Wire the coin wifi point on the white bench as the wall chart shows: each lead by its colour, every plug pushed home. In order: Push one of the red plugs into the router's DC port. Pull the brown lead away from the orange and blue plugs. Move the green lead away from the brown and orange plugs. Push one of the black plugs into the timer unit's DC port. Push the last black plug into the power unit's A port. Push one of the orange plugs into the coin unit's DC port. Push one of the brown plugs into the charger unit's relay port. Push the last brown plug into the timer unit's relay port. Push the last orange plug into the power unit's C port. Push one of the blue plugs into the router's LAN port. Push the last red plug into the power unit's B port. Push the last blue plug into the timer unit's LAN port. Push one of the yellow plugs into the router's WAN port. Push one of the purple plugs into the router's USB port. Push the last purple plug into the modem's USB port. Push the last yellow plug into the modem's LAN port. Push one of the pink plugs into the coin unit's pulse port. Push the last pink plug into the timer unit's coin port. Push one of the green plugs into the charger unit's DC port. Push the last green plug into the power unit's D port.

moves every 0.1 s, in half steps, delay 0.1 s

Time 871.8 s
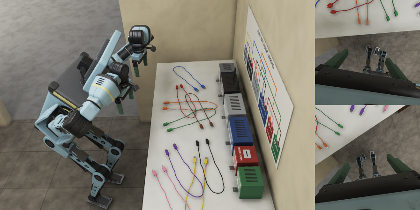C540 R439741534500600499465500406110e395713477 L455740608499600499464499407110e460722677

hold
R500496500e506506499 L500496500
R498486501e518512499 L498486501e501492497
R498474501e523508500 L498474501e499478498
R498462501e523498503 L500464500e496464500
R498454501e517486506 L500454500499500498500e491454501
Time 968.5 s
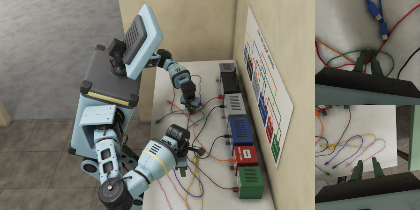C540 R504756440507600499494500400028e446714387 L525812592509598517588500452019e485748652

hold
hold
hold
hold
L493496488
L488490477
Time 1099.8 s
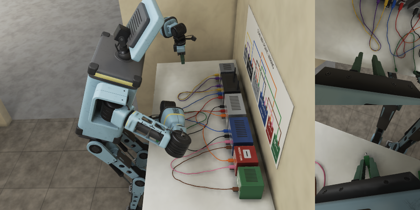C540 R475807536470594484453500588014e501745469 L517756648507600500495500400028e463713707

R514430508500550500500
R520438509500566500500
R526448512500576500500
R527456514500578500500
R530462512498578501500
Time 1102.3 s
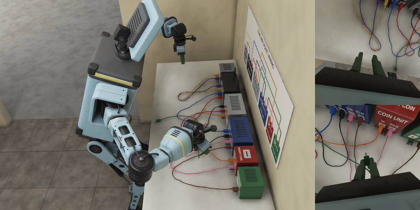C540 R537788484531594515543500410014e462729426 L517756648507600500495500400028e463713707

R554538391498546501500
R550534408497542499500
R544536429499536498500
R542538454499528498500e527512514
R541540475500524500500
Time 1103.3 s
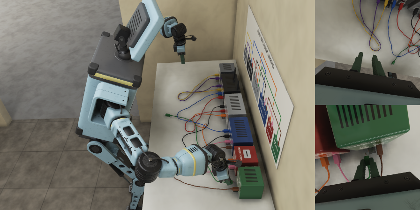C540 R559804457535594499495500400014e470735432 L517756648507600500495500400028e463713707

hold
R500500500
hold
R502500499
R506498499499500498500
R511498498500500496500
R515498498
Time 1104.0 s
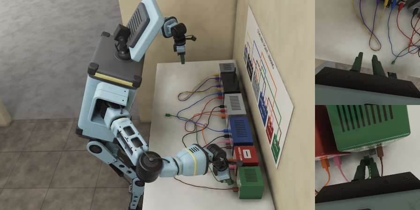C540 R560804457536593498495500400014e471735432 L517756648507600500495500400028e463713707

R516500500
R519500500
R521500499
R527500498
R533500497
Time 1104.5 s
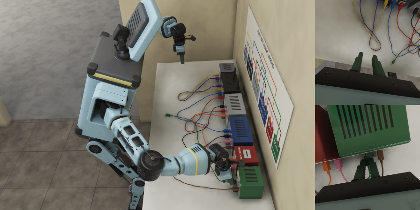C540 R564804457535594499495500400014e473736434 L516756648507600500495500400028e463713707

R527504498
hold
R509504499
R502502499
R500502500
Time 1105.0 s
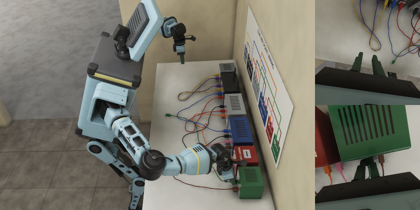C540 R564804457536593498495500400014e473736434 L517756648507600500495500400028e463713707

hold
hold
R503502501499498498514
hold
hold
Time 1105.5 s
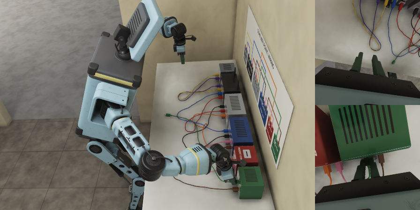C540 R564804457537593498495500400027e473736434 L517756648507600500495500400028e463713707

hold
R496494500
R490482499
R481466504500498500500
R470450516500492500500
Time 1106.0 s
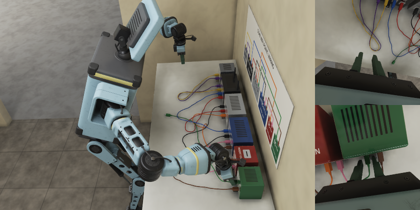C540 R562800457537593498496500400028e471734432 L517756648507600500495500400028e463713707

R461452540500478500500
R451468571501458502500e479480484
R446486597501442502500e488486491
R444494610501432502500
R443500615501428502500
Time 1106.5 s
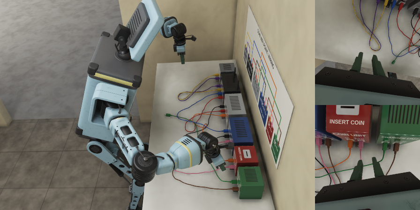C540 R549793477535593513536499407028e466730429 L517756648507600500495500400028e463713707

R441502616501428502500
R440500617501428502500
R441500616501428502500
R440500615501430502500e545506529
R439500613501430502500
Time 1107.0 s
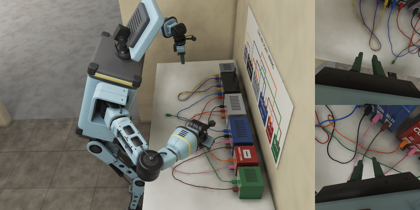C540 R533793509518593531587500450028e474733433 L517756648507600500495500400028e463713707

R439498613501428502500
R439500613501428502500
R440500610498430501500
R440498610500430500500
R440498610500428500500e569510585
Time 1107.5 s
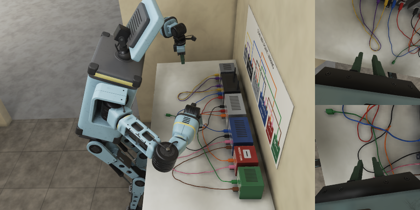C540 R516793539495594535599500515028e490738449 L517756648507600500495500400028e463713707

R439500609500428500500e569506596
R441500607500430500500
R440500606501430502500
R441500605500430500500
R441506605500428500500
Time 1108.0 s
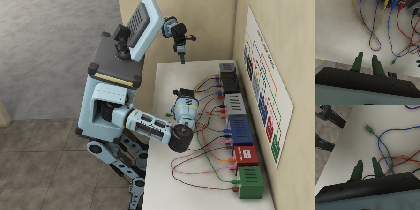C540 R500793568475594524568500573028e506740479 L517756648507600500495500400028e464713707

R446514597500432500500
R453524586500438500500
R464528565500450500500e502506597
R474524543502466499500
R488516523502480499500
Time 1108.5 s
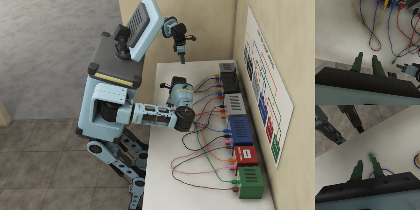C540 R488799588467594508523500597028e509743508 L517756648507600500495500400028e463713707

R494510510500490500500
R498504504
hold
hold
R504512500502504499500
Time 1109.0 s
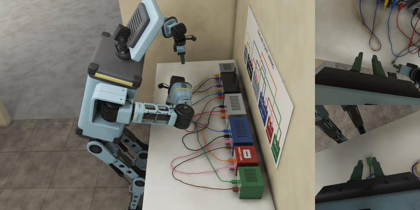C540 R488800590466594506519500598028e508743510 L517756648507600500495500400028e463713707

R510526501500506500500
R509540499500508500500
R505544501500506500500
R504538500
R500526500
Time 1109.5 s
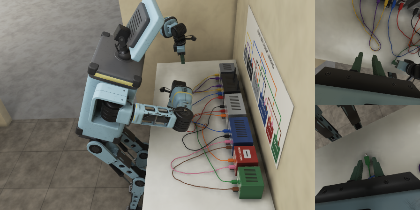C540 R490810590466594508524500597028e506748510 L517756648507600500495500400028e463713707

R500516500
hold
R500502500
R500500500500500500472
hold
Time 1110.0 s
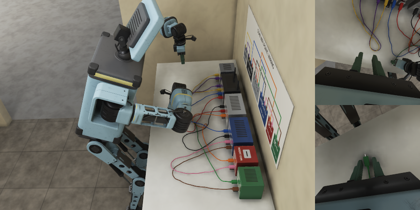C540 R489812590467594508524500597021e506749510 L517756648507600500495500400028e463713707

hold
hold
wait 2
R500486500500504500500
R500468500500508500500
R504448495500518500500
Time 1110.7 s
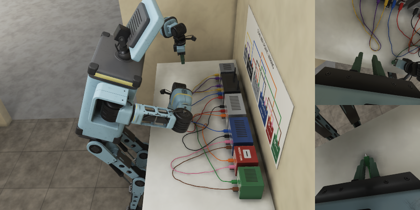C540 R490810590467594509526500597014e507748509 L517756648507600500495500400028e463713707

R510434485500530500500e514466464
R521438464500546500500e512468435
R533450446500562500500e504476409
R543464435500574500500e494486396
R551470437500578500500e487486400
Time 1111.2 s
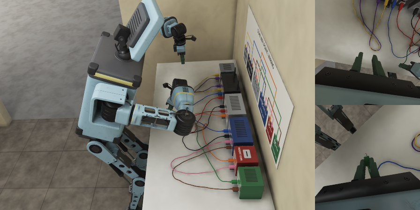C540 R496794579475594524568499573014e508741490 L517756648507600500495500400028e463712707

R557478443498578501500
R563478453500580500500
R571482467500580500500
R578486479499580498500
R588490492499580498500
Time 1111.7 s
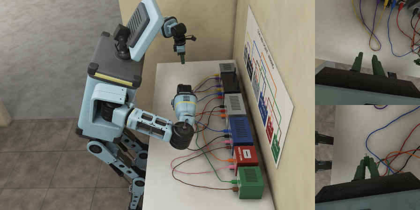C540 R512788568494594534599500516014e505739473 L517756648507600500495500400028e463713707

R594492502499580498500e507492512
R592498506500580500500e513494525
R589502505499580498500
R581510499499580498500
R573514494499580498500
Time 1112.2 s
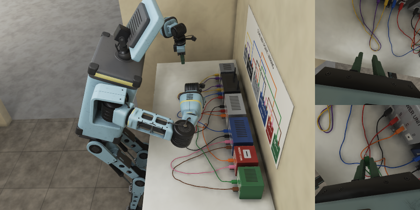C540 R536788569519594529583500444014e507739480 L517756648507600500495500400028e463713707

R566524489499580498500
R560528483499580498500
R555536479499578498500e501516537
R553538480499572498500e500516539
R549542485499558498500e499518538
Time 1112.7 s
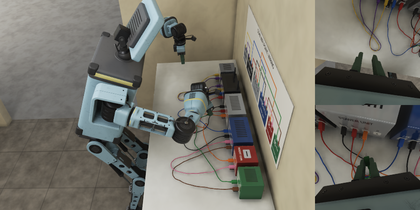C540 R553795564533594508524500403014e507743490 L517756648507600500495500400028e463713707

R544544488499542498500
R540534493499526498500
R533524497499514498500
R521512499
R511504498502502499500
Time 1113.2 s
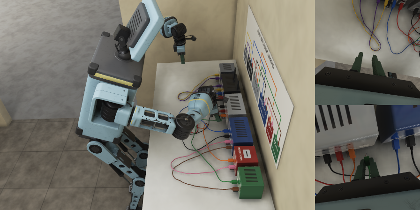C540 R564804562534594498495499400014e507747497 L517756648507600500495500400028e463713707

R504500500502500499500
R502500499
hold
hold
R509500499499500498500
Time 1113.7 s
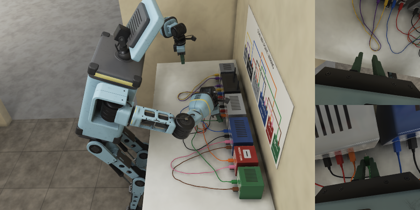C540 R565804562535594498495500400014e507747497 L517756648507600500495500400028e463713707

R515500498500500496500
R518500499
R516500500
R519500500
R521502497
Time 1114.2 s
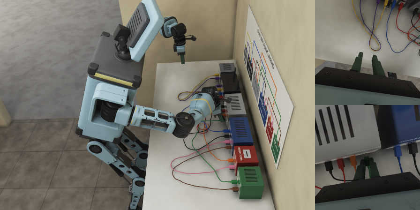C540 R569804562536593498494500400014e507746499 L517756648507600500495500400028e463713707

R524502497
R527502498
R524502497
R517502497
R510504497
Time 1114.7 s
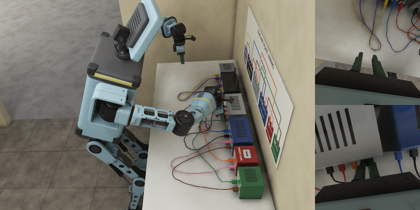C540 R571804562535594498494500400014e508746501 L516756648507600500495500400028e463713707

R502502499
R499502498
hold
hold
R502502499500500500514
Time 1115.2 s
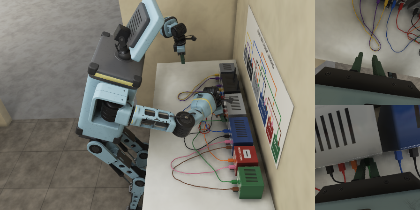C540 R570804562537593498495500400014e508746499 L517756648507600500495500400028e463713707

hold
hold
hold
R498498501
R494488501
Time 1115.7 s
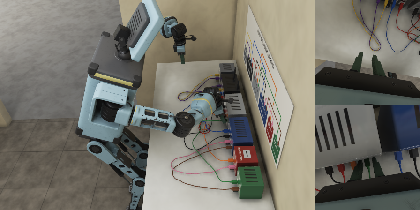C540 R571804562537593498495500400028e508746499 L517756648507600500495500400028e463713707

R486472499e506484487
R474454492e507476473
R464442482499500503500
R453442456500500504500
R444450429500500507500
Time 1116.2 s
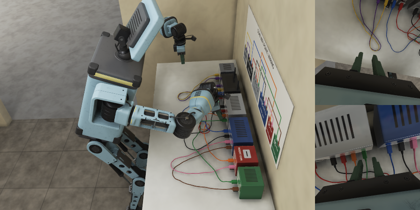C540 R562792557536593498495500400028e508742490 L517756648507600500495500400028e463713707

R438454407499500510500
R435456399500500512500e472480394
R436458396500500512500e464478393
R436458396500500512500e456478398
R433460395501502513500e448478401
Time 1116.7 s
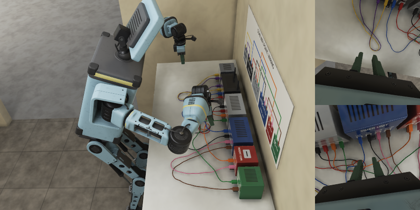C540 R545780531527596499495500400028e500737462 L517756648507600500495500400028e463713707

R433458395501502513500
R433460395500500512500
R436456396500500512500
R435458394500500512500
R434458397500500512500
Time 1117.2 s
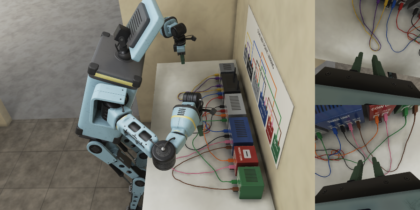C540 R528769503518598499495500400028e481730438 L517756648507600500495500400028e463713707

R434458397500500512500
R434458397500500512500e399458439
R439460406502500511500e401458452
R446466418502500511500
R461476439
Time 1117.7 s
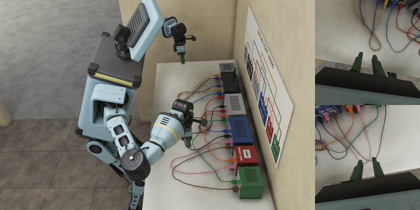C540 R510758476509600500495500400028e455720423 L517756648507600500495500400028e463713707

R477484462500500504500
R491492485
hold
hold
hold
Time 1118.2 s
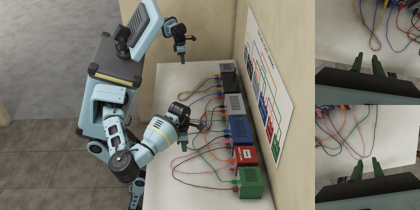C540 R508756473507600500495500400028e450719421 L517756648507600500495500400028e463713707

R499500498
hold
hold
hold
hold
hold
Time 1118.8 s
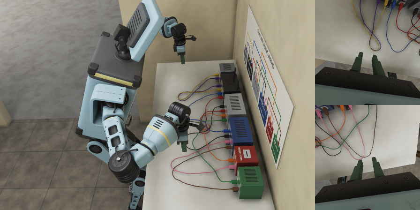C540 R508756473507600500495500400028e450719421 L517756648507600500495500400028e463713707

hold
hold
hold
hold
hold
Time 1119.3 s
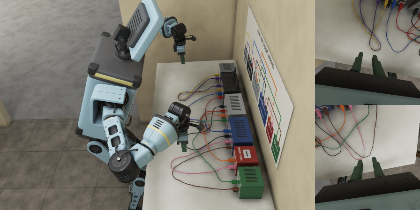C540 R508756473507600500495500400028e450719421 L517756648507600500495500400028e463713707

done
